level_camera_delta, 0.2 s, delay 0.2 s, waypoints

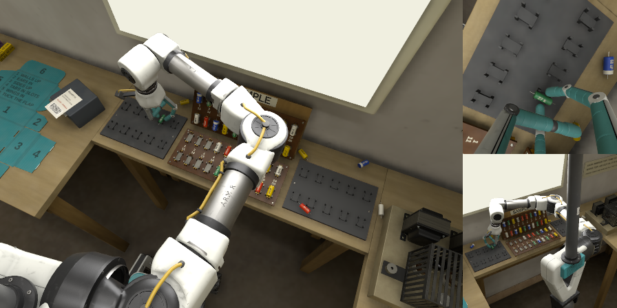R -256 854 583, -5 99 14, 40 -11 91, 46, tips 0 53 154, 15 8 199, -15 9 199. Base. Camera 873, -2 88 47, 100 2 0

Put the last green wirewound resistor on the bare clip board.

R500502500499500499494t500500500i494497500m506496500 B500500500
